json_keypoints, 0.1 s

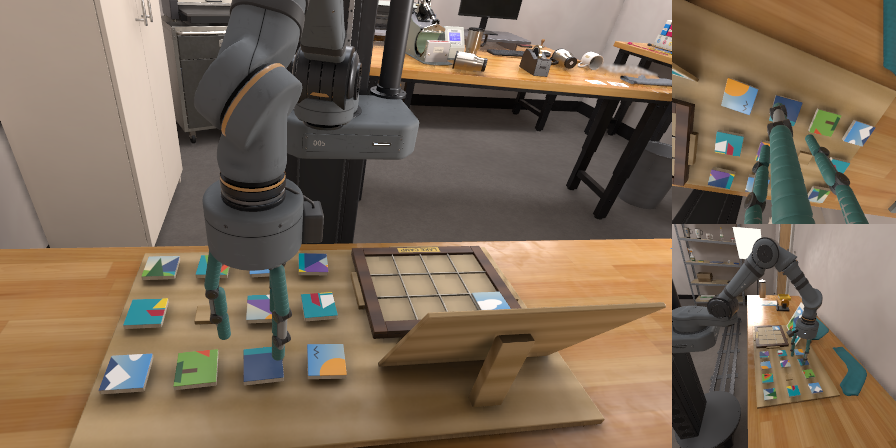R 565 -142 71, -1 1 -100, 88 -48 -1, 72. Base. Camera 931 -130 483, -81 16 -56, 14 99 8
{"arm": {"points": [566.7, -143.0, 191.3, 525.0, -120.2, 71.9, 605.7, -164.3, 70.7]}, "base": [0.0, 0.0, 0.000]}

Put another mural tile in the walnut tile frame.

{"arm": {"points": [574.8, -199.9, 190.3, 531.1, -185.4, 70.3, 618.3, -214.7, 70.3]}}
